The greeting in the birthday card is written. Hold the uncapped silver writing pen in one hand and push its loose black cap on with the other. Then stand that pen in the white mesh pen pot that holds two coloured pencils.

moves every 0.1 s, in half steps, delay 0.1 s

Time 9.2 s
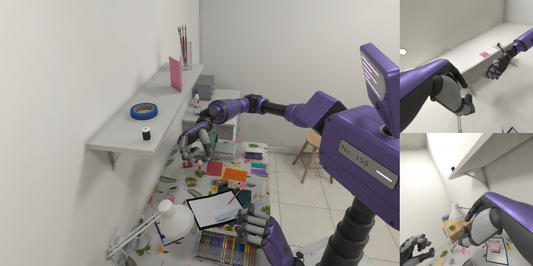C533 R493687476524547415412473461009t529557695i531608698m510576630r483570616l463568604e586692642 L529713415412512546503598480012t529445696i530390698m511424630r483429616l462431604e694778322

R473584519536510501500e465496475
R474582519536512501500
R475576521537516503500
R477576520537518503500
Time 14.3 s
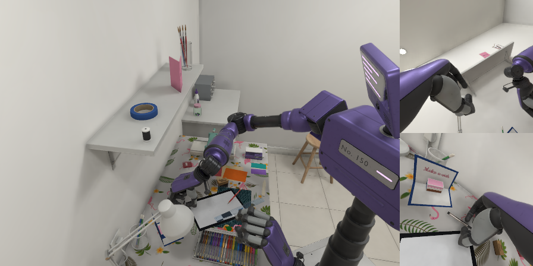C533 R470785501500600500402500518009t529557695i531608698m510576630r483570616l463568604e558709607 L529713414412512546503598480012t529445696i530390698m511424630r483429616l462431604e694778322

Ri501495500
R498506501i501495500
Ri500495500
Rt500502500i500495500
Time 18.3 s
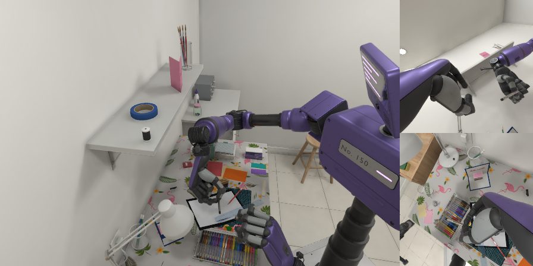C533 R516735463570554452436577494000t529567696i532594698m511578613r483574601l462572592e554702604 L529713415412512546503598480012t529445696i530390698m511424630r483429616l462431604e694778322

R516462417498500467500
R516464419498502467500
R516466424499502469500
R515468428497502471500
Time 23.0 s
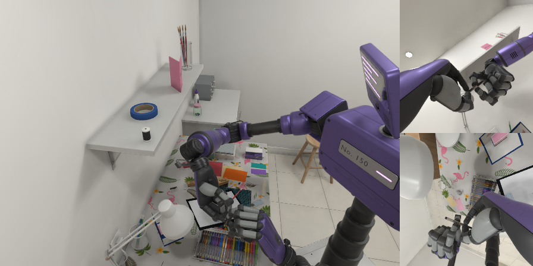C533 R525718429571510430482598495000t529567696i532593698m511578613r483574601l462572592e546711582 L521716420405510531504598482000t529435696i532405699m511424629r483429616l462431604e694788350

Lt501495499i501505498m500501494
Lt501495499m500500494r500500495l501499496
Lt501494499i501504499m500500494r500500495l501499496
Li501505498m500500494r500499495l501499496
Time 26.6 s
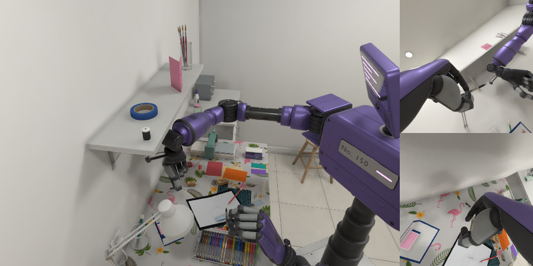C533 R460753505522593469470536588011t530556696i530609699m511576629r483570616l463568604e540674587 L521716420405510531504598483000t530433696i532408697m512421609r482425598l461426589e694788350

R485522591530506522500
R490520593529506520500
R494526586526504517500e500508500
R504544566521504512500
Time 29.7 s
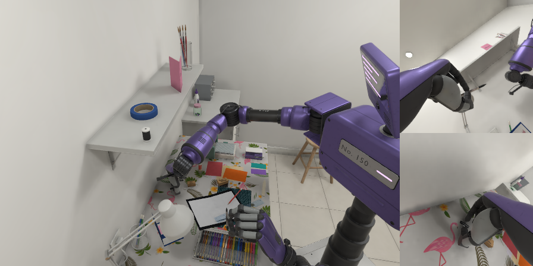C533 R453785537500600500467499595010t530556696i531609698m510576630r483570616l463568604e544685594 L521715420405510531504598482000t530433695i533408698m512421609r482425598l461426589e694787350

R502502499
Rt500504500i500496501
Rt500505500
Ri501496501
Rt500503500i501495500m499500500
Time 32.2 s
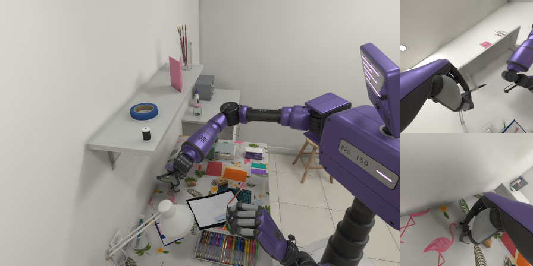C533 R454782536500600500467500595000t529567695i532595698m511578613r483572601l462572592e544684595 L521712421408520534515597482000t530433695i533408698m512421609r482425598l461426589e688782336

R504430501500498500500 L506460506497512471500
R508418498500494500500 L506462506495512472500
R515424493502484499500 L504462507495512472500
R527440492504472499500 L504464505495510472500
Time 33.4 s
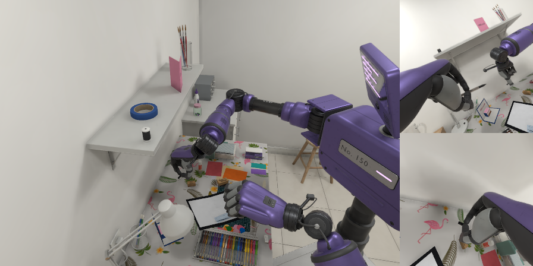C533 R467752530494600506424491564000t529567695i532595698m511578613r483574600l462572591e554670613 L523698427444573539570567474000t530433695i533408698m512421609r482425598l461426589e640727296

R539476464505466496500t500502499 L503540516497470499500
R537474459506466494500 L502544514502468506500e498568568
R540478454508466493500 L502552514503468510500e509576567
R540476447506466492500 L500552513501470510500
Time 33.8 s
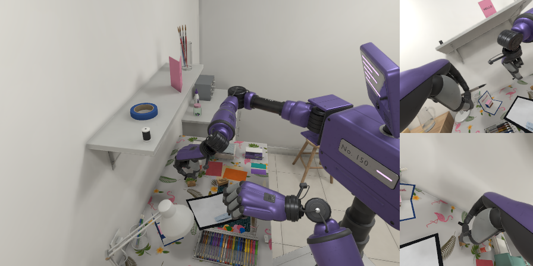C533 R475747522493599511409489540000t529567695i532595698m511578613r483574600l462572591e556667616 L523706429440575527576564490000t530433695i532408698m512421609r482425598l461426589e635736309

R539474439505466490500e478486471 L502552514504470511500
R540474433507466489500e473484460 L502552512504470513500e533574569
R541476424508466487500e467486450 L501554510504470513500e538566566
R540470416506468486500e462484441 L499548511506472513500e537558564
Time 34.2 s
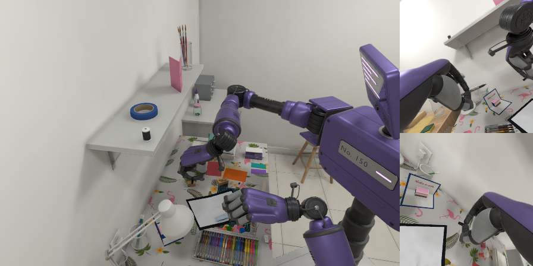C533 R484743510496599516401493514000t529567695i532595698m511578613r483574600l462572591e553664613 L522717430429569516571570510000t530433695i532408698m512421609r482425598l461426589e640753325

R544476413505470484500e460486433 L504554511506474513500e535560564
R540476408505470482500e458486427 L501554508507474515500e536554562
R539476404503470482500e458488421 L501550508507476515500e533544557
R538472402501472483500e461488418 L501542508508478512500e527532552
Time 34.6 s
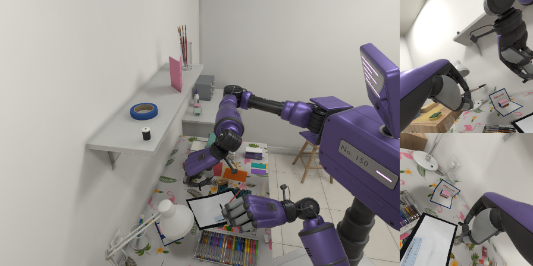C533 R493738491503597522401505490000t529567695i532595698m511578613r483574600l462572591e546659601 L521727431421561505559576527000t530433695i532408698m512421609r482425598l461426589e648765339

R537476406500474481500e464492419 L502538508507480508500e519524546
R533480412499478484500e468494420 L502530508504484507500
R531486425498484488500 L502524506502488506500
R528490437498488492500t499503500i501496498 L501516504501492504500
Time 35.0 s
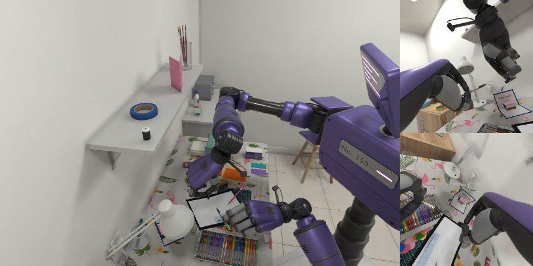C533 R501733471511596527406519471000t529567695i532595698m511578613r483574600l462572591e539655585 L521735431416553496548578540000t530433695i532408698m512421609r482425598l461426589e653771349

R525498452496494495500 L503510503
R517504467
R512504484
R507500496496500501500 L503496503500500500500
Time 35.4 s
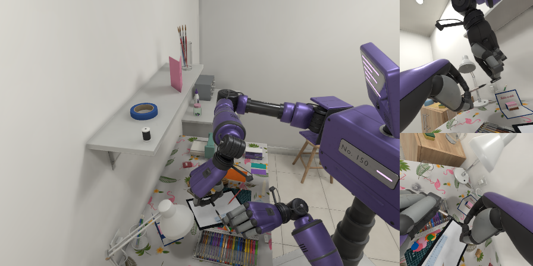C533 R506732460514595528409524466000t529567696i532595698m511578613r483574600l462572591e536655575 L521737431415552493544579542000t530433695i532408698m512421609r482425598l461426589e654773352

hold
hold
R498498494497502499500 L503500501502498499500
R497496490496504499500 L503502503504496501500
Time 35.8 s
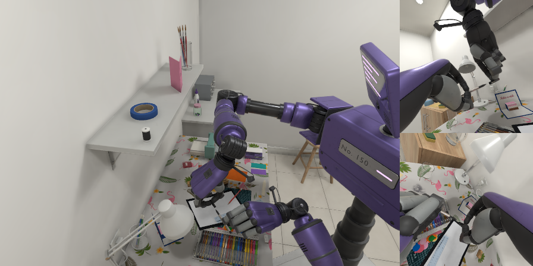C533 R506732459514595527409523466000t529567696i532595698m511578613r483574600l462572591e536655575 L521737432415552493544579542000t530433695i532408698m512421609r482425598l461426589e654773352

R499496490
R506498492
R510500491500500500500
R512500486
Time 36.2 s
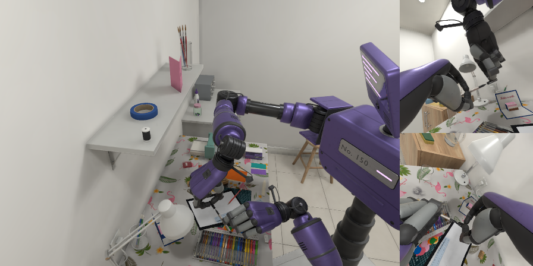C533 R506732457515596524408523467000t529567696i532595698m511578613r483574600l462572591e536656574 L521737432415552492543578545000t530433695i532408698m512421609r482425598l461426589e654773354

R514502483
R513502481
R513502481e492504469
R514502483
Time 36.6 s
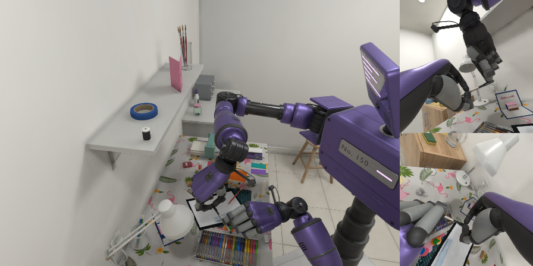C533 R508733454515596525408523467000t529567696i532595698m511578613r483574600l462572591e535656571 L521737432415552492543578545000t530433695i532408698m512421609r482425598l461426589e654773354

R514500483
R512500486
hold
hold
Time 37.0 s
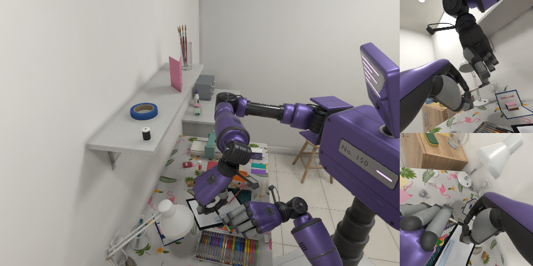C533 R510734450515596525408523467000t528567696i532595698m511578613r483574600l462572591e534655567 L521737432415552492543578545000t530433695i532408698m512421609r482425598l461426589e654773354

hold
Rt501505498i501494497m500500501r499500500l501499501 Lt502490495i501506497m500500501l501501501
Rt501510496i502489495m500500502r499500501 Lt503485493i502511495m500501502r500501501
Rt502516493i503484491m500500501 Lt503482492i503514493
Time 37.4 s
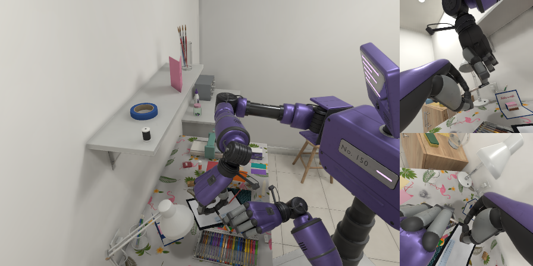C533 R510734450515596525408523467000t528567696i532595698m511578613r483574601l462572591e534655567 L521737432415552492543578545000t530433695i532408698m512421609r482425598l461427589e654773354

Rt502517493i503483491m500500498r500501499l500501499 Lt503481491i503515493m499500500r500500499
Rt502517492m500501497r500502497l500501498
Rt504517492m500501497l500501498 Lm500499499
R504496499
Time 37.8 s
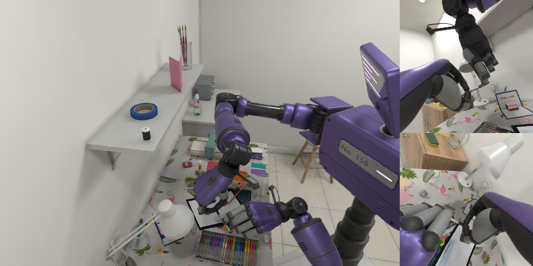C533 R511734450515596525408523467000t527568696i532592697m512578612r482574600l462573591e534655567 L521737432415552492543578545000t530433696i533408698m511422610r483425598l462427589e654773354

R505498496m500500499r500501498l501500499
R508498491
R509500489
R509498489
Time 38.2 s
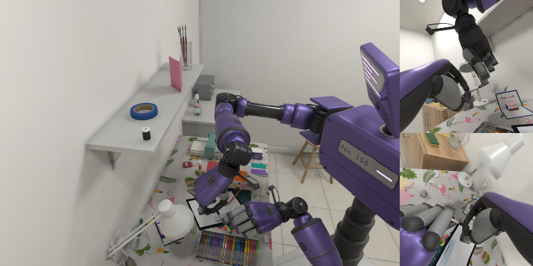C533 R511734449515596525408523467000t528568696i532592697m512579610r483576598l462573589e534656566 L521737432415552492543578545000t530433696i533408698m511421610r483425598l462427589e655773354

R509498489
R511498488
R511500488 L502498506
R510500486
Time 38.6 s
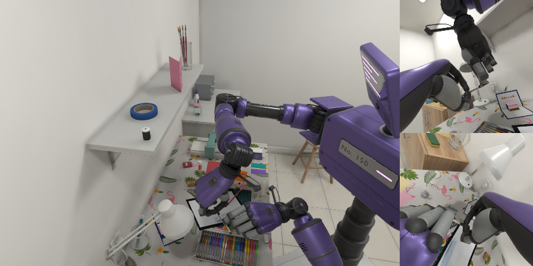C533 R512734448515596525408523467000t526569695i532592697m512579610r483576598l462573589e533656565 L521738431415552492543578545000t530433696i533408698m511421610r483425598l462427589e655773354

hold
hold
hold
R504496501
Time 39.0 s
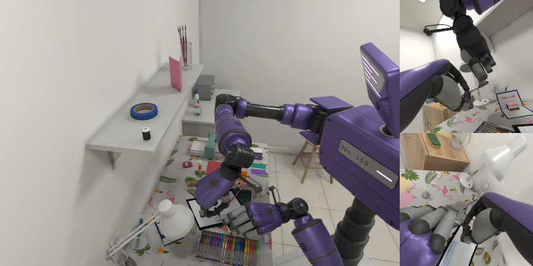C533 R512735447515596525408523467000t526569696i532592697m512579610r483576598l462573589e533656563 L521738431415552492543578545000t529433696i533408698m511421610r483425598l462427589e655774354

R501496504
R499494509
R495494512
hold
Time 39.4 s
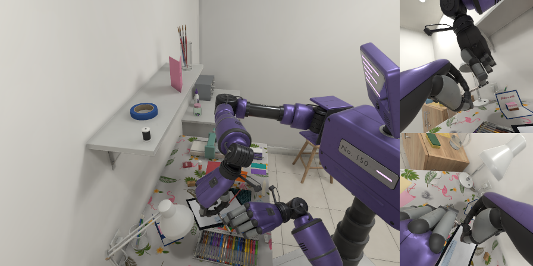C533 R512734448515596524408523467000t527568696i532592697m512579610r483576598l462573589e533656565 L521737432415551493543578545000t529433696i533408698m511421610r483425598l462427589e655773354

hold
hold
Rt503514494i502489494
Rt501505498i501496498
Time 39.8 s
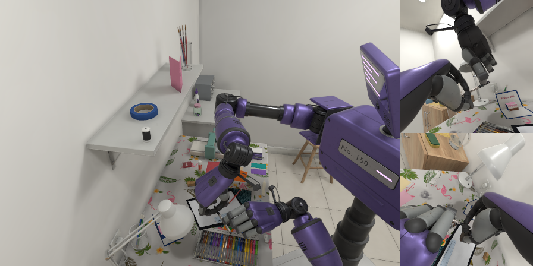C533 R511734449515596524408523467000t528568696i532592697m512579610r483576598l462573589e534656566 L521737432415552492543578545000t530433696i533408698m511421610r483425598l462427589e655773354

Rt500499500i500501500l500500501 Lt505481490l500499499
Rt500498500i500502500l500500501
Rt500497499i499504500l501500500
Rt500496500i499504500l501500500
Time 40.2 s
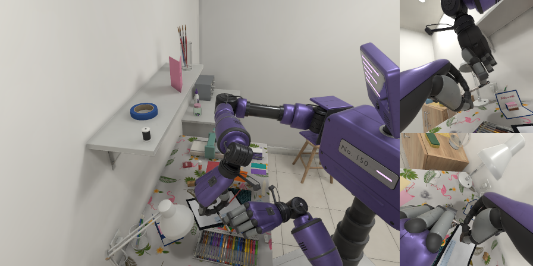C533 R511734448515596525408523467000t528566696i532593697m512579610r483576598l461573590e534656566 L521738432415552492543578545000t530433696i533408698m511421610r483425598l461426589e655773354

Rt500488502i498512501m500496506r500496505l501497506
Rt501492500m500495508r500497506l501498505
Ri499508501m499501510r500497512l501497510
Rm499500511r500500508
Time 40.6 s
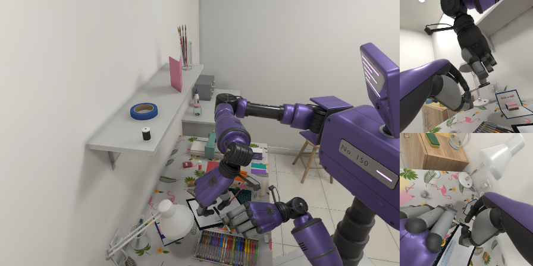C533 R511734448515596525408523467006t528557697i530604698m512575616r483572602l462570594e534656566 L521738432415552492543578545000t530433696i533408698m511421610r483425598l461426589e655773354

Rt501501499m500500505r500499504l500500505
Rm500500504r500500504l501500503
Rm500500504l501500503
Rr500500504
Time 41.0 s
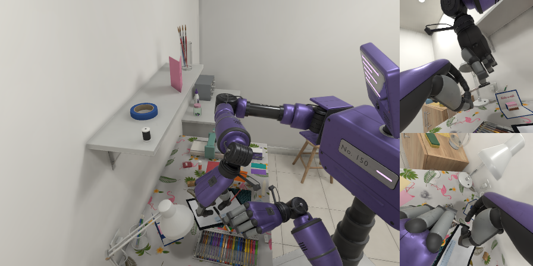C533 R511734448515596525408523467008t529557695i530607698m511575624r483571610l462569601e534656566 L521738432415552492543578545000t530433696i533408698m511421610r483425598l461426589e655773354

R503498501m500501504r500499503l501499502
R505496503
hold
R503496503
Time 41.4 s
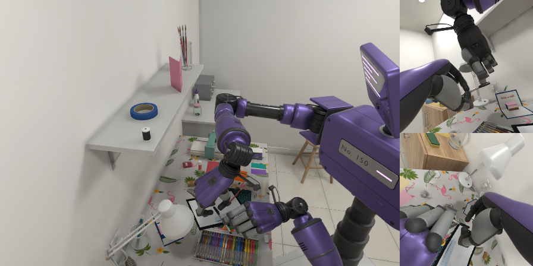C533 R511734449515596525408523467008t529557695i530607698m511576629r483571615l463568604e534656566 L521738432415552492543578545000t530433696i533408698m511421610r483425598l461426589e655773354

R502498506
R496494514
R492492521e502498506
R490492522e502504512 Li501513494
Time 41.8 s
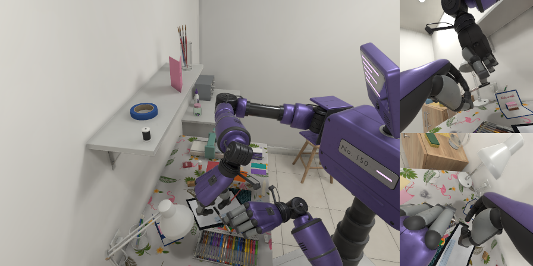C533 R511734450515596525408522467008t529557695i530607698m511576629r483571615l463568605e534656567 L521738432415552492543578545000t530433696i533408698m511421610r483425598l461426589e655773354

R490496520e501510508 Le494498495
R491502524
R491498524
R499502517
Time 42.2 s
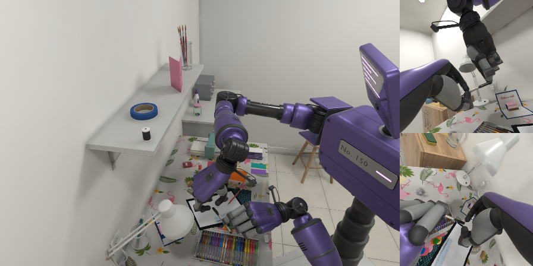C533 R508733455515596524408522467008t529557695i530607698m511576629r483570615l463568605e535655572 L521737432415551492543578545000t529433696i532408698m512421610r483425598l461426589e654773354

hold
hold
hold
hold
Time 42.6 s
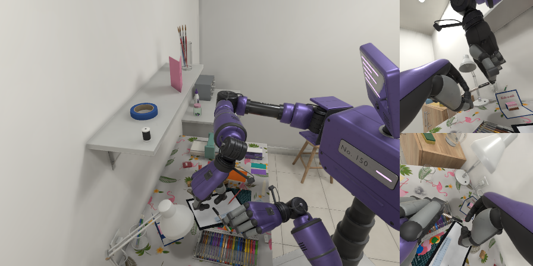C533 R507733457515596524408523467008t529557695i530607698m511576629r483570615l463568605e536656574 L521738432415552492543578545000t529433696i532408698m512421610r483425598l461426589e654774354

hold
R496506499t500504501i500495500
R493512498
R495510497t500504500i501495500
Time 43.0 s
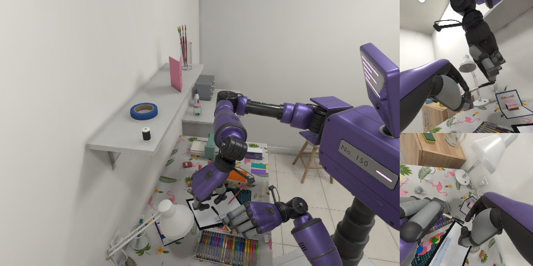C533 R507734457515596525408522467007t529558695i530606698m511576629r483570615l463568605e535656574 L521737432415552492543578545000t530433696i532408698m512421610r483425598l461426589e654773354

Rt500503500i501494500
hold
R504496499t500502500i500494500
R506498498t500503500i500494500
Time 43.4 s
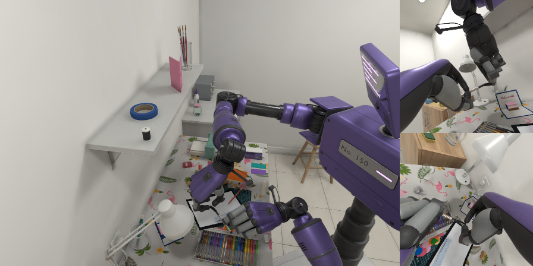C533 R506735456515596525408523467000t530563696i531600699m511576629r483570615l463568605e535657573 L521737432415552492543578545000t530433696i532408698m512421610r483425598l461426589e654774354

R507500496t500504500i501494500
R508500493t500504499i501495499
R508500491t500505499
R508500491t500504500
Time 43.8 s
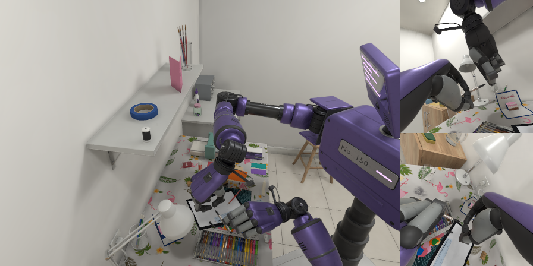C533 R507735455515596524408523467000t530567696i532593699m511576629r483570615l463568605e535657573 L521737432415552492543578545000t530433696i532408698m512421610r483425598l461426589e654774354

R510500491t500504500
R511500488t500499500
R511500488t500501499i500496499m500500498r500500498l500501498
R509500489m500500495r500500495l501501496
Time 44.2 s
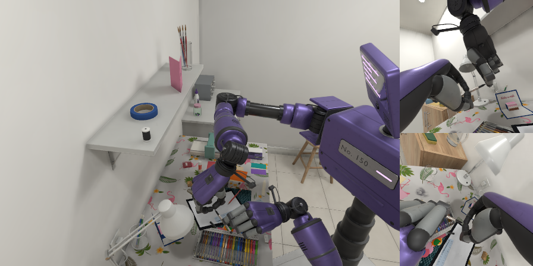C533 R508736453515596524408523467000t530570696i532593699m511576630r483570615l463568605e534657570 L521738432415552492543578545000t530433696i532408698m512421610r483425598l461426589e654774354

R508500491m500499494r500500495l501501495
R507500496t501504499i501496498m500500495r499501495l501501496
Rt502509496i502492495m500500495r499501496l500501496
Rt502514494i502487492m500500494r500501495l500501496
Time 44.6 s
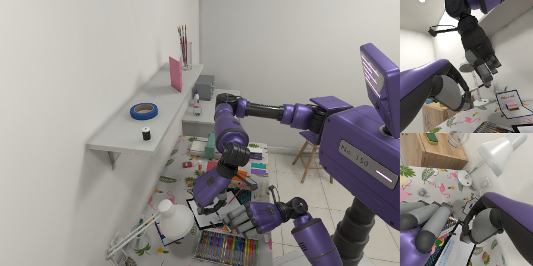C533 R509736451515596525408523467000t529569695i532591698m512576623r483571610l463569599e534657569 L521738431415552492543578545000t530433696i532408698m512421610r483425598l461426589e654774354

Rt502515494i502486492m500500495r500501495l501501496
Rt502509496i502493495m500500498r500500498l501500498 L503500501
Rt501500500i500501500m499500504r500499503l500499503 L508502493
Rt500492501i499509501m499500509r500497506l499500505 L515504483
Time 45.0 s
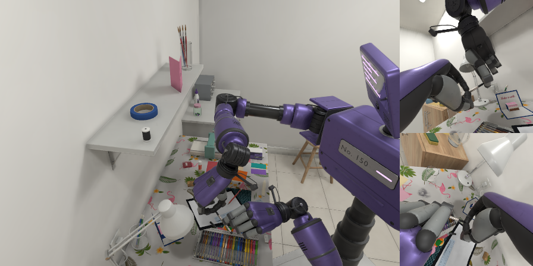C533 R510737451515596525408523467000t529574694i533588697m512576617r483571604l463571595e534658569 L521737431415552492543578545000t531433696i532408698m512421610r483425598l461426589e654774354

R503506501504494499500t500483502i498516501m499500509l500500505 L522506470
R504518505505488496500t500484503i497516501m500501507r500500504e497510490 L525504461e521500453
R503534510506480494500t500491501r500500503l501500503 L532500450499498503500e523500448
R500540513506472494500m500500502r500500503 L536492447498494507500e525502454
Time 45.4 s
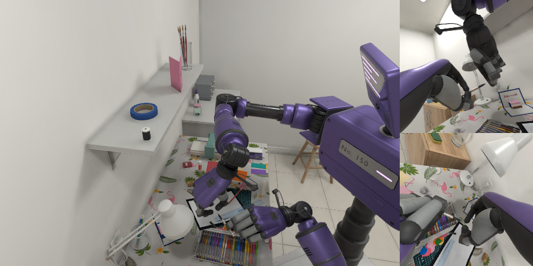C533 R510739452515595527410525463004t529559696i531603697m511576628r483569611l462570600e534658568 L525739425415552493544578545000t531433696i532408698m512421610r483425598l461426589e659775348

R502540514506464494500i500501500r500501503l500499502 L538474454495488512500e516502476
R504532511503458497500 L534458462492482515500e501500497
R505522509502454499500r499501502l501499501 L531450467491478518500e493498511
R506516506501454502500l501499501 L529448466491476518500e489498512
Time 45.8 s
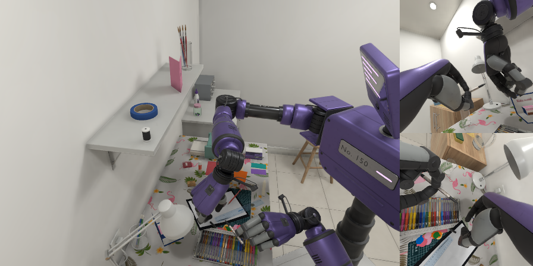C533 R509747455511592537424532443009t529556696i530607698m511576630r483570614l462569603e534661571 L532733414412544485534583545000t531433696i532408698m512421610r483425598l461426589e664776341

R505510503501454502500m499500500l501499501 L526448464491478518500e487496511
R505506503501454502500 L527450466493478517500e485494507
R504500501503454503500 L528450468493478519500
R507498502503454503500 L528448468492478519500
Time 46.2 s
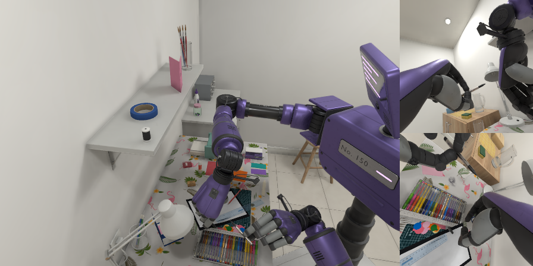C533 R509750456496591540450533420009t529556696i530607698m510576630r482570616l463568604e535662575 L538722405410531469516588544000t531433696i532408698m512421610r483425598l461426589e663775343

R507498502504454501500i501500500 L526450469491480518500
R505500503504454499500 L524452469493480517500t504480489
R505498503506454498500e499506496 L523456472495482516500e479490498
R507498502506454498500 L519462475494484514500e479488494
